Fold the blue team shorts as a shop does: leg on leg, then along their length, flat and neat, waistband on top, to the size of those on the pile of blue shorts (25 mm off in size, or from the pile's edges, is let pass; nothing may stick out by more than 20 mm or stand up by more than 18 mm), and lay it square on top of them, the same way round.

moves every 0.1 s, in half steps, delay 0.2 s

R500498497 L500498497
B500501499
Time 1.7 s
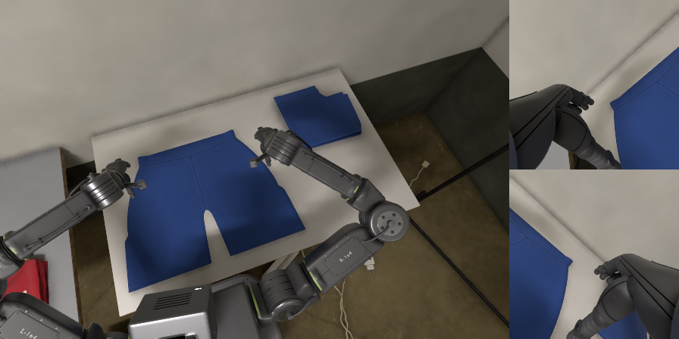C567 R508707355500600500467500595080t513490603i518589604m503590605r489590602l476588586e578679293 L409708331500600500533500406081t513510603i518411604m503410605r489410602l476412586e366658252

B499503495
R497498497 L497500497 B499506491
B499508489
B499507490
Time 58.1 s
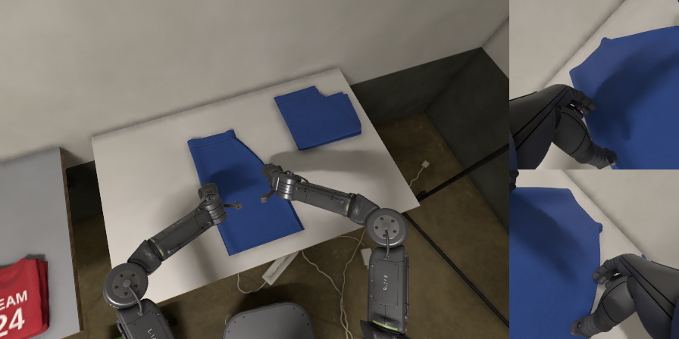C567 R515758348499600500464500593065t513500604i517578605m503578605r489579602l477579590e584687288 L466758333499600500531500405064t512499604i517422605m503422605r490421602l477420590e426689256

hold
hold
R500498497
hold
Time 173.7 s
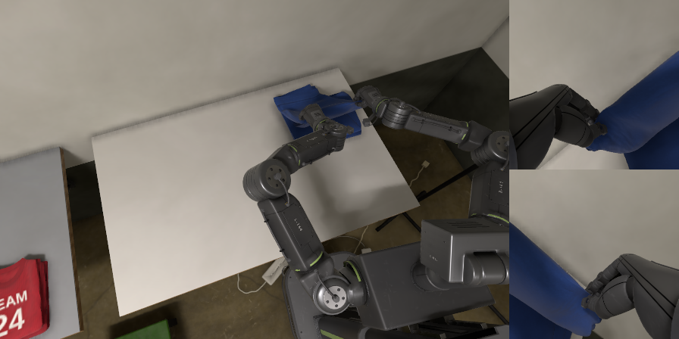C567 R596728417487591539470459586000t514530604i518542606m504542605r489539603l476573592e678695347 L551728400487592538530540413001t517466603i519451607m507454605r489461603l477459592e509673315

R490450528524500508500 L489448529524500508500e506494500
R488448532525500507500 L487450533524500508500e507496502
R486448535524500508500 L486450535524500508500
R485450537524500508500 L485450537525500507500
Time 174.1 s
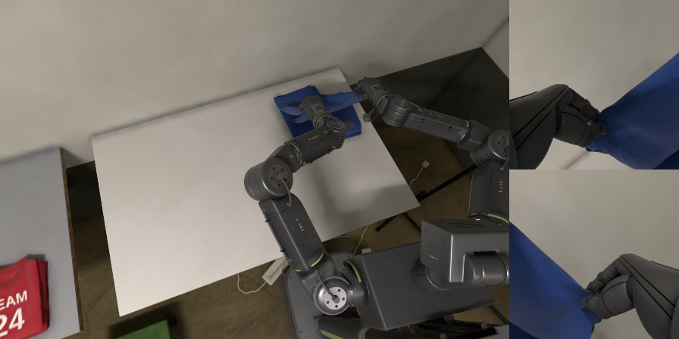C567 R595720422483585550472447580000t514530604i518543606m504542606r489539603l476573592e677695347 L549720405483585550528553420001t517466603i519450607m507454605r489461603l477460592e509671315

R485454540524500508500 L485454540525500507500m497513493
R485458543524500508500 L485456543522500507500
R485460543522500507500m501486492 L484460544522500507500
R484460544522500507500 L484460544522500507500t503462473i497532484m501514493e518508514
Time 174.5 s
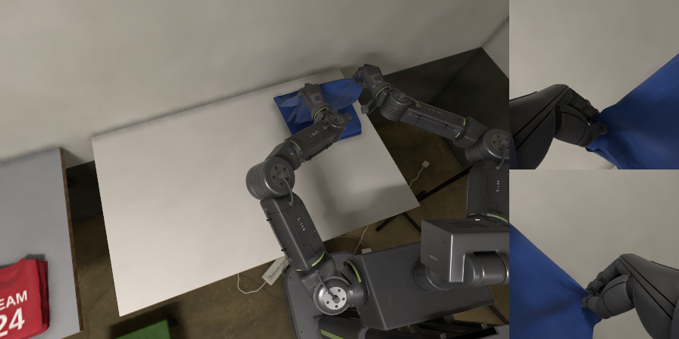C567 R592711430479576562475435572000t514531604i518543606m504542606r489539603l476573592e673695349 L547711412479576562525565428001t517466603i519450607m507454605r489461603l477460592e511671316

R483462547521500508500 L482462546521500508500r500501499e521508514
R482464549519500507500i496473484 L482464549519500507500t503462473i497533483e523512517
R480468550518500505500m502485491 L482468551518500505500
R482470551517500507500 L482470551517500504500m503513493
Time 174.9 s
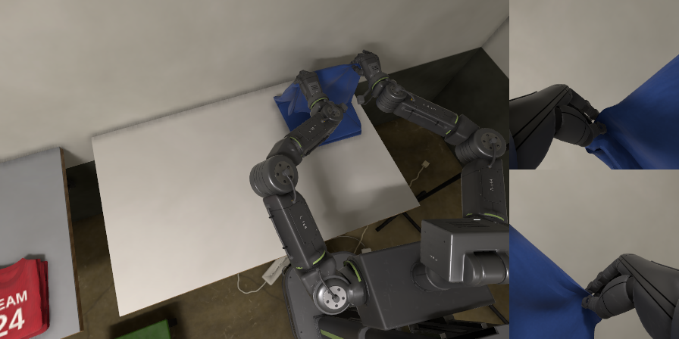C567 R589704439476566571478425562000t514531604i518543606m502542606r489539603l476573592e667697350 L543704421475566571521575437000t517465603i518450607m502455605r489461603l477460592e513672318

R482474551517500507500t506542471 L482474551515500505500i497533483
R483476550515500505500 L480476550515500505500
R482480546512500505500m501485491 L483480547514500504500t503461472
R484482542511500503500 L485482543513500502500
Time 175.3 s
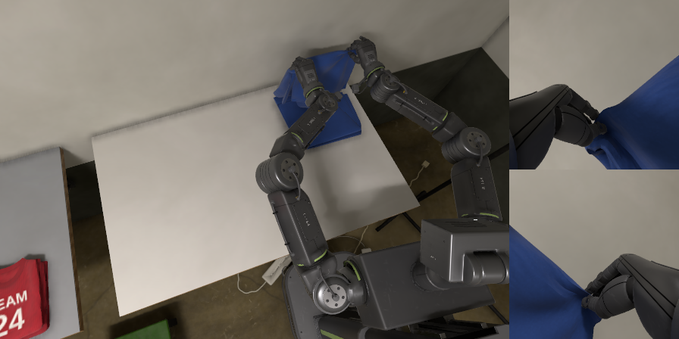C567 R585698449473558577481418554000t514531604i518543606m504542606r489539603l476573592e657699352 L540698432473558577519581445000t517465603i518450607m501456605r489462602l477460592e517676321

R487486536510502502500 L487486536510500502500
R490488531508502503500 L489488529508500503500
R492490524507502502500 L490490522507500502500
R493492517506500503500 L493492517
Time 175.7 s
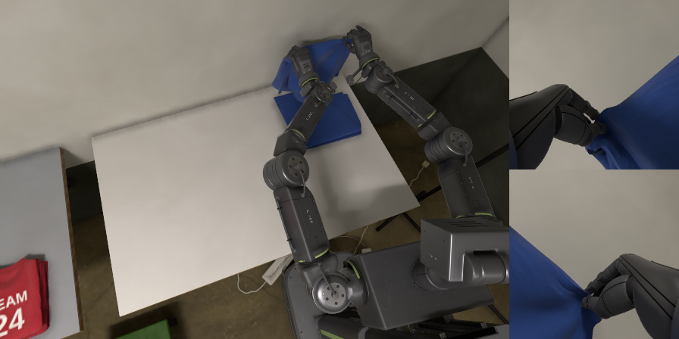C567 R582695459472551581483414548000t514531604i518543606m503542606r489539603l476573592e642700352 L537695441472552581517586451000t517465603i518450608m501456605r489462602l477460592e523682325

R497494508504500502500 L495494512504500502500
R499496501 L497496506
L499496501503500500500
R502496493
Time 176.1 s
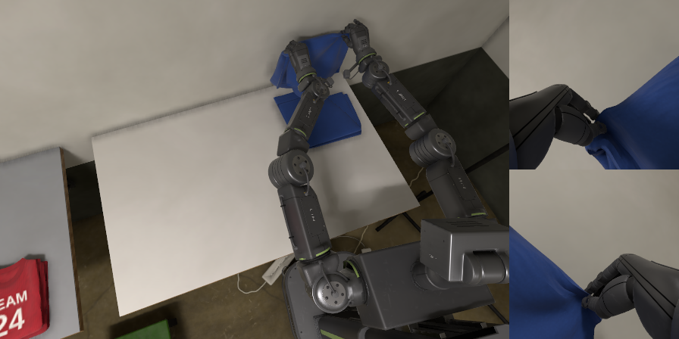C567 R580694463471549582484413546000t514531604i518543606m503542606r489539603l476573592e633700351 L535694445472550582516587453000t517465603i518450608m501456605r489462602l477460592e526684327

hold
hold
hold
hold
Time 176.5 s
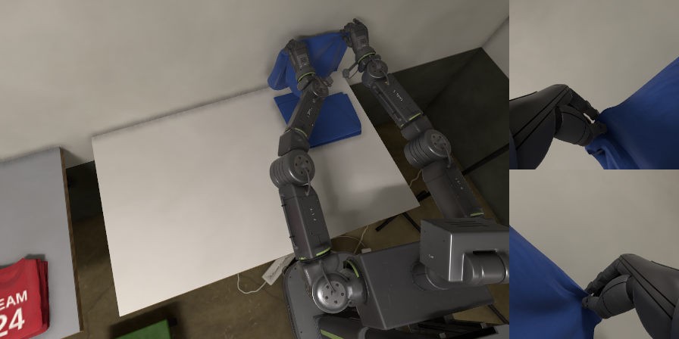C567 R580694464471548583484413546000t514531604i518543606m503542606r489539603l476573592e630699350 L535694446472549583516587454000t517465603i518450608m501456605r489462602l477460592e526685327

hold
hold
hold
hold
